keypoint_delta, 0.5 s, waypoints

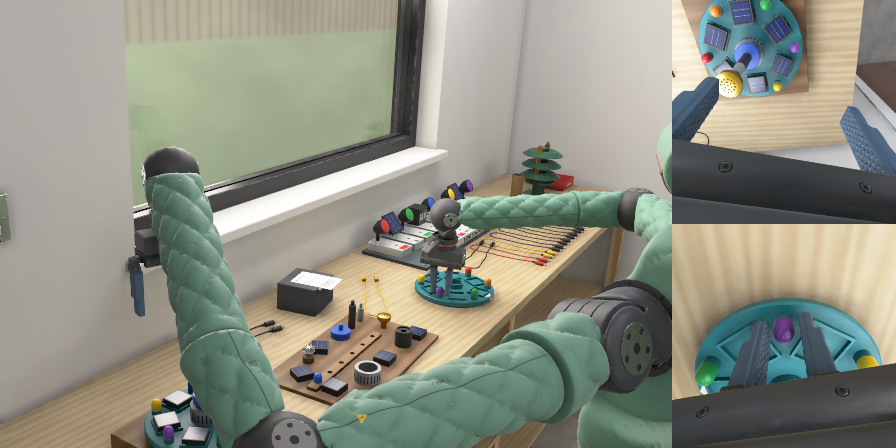R 308 764 1781, 0 100 0, -92 0 40, 27. L -243 495 1075, 0 100 0, -81 0 -59, 110. Base. Camera 804, 1 31 95, 100 -4 0

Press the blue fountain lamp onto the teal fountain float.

R498474496500501501500501501 L500500499501500501501500501 B500500500
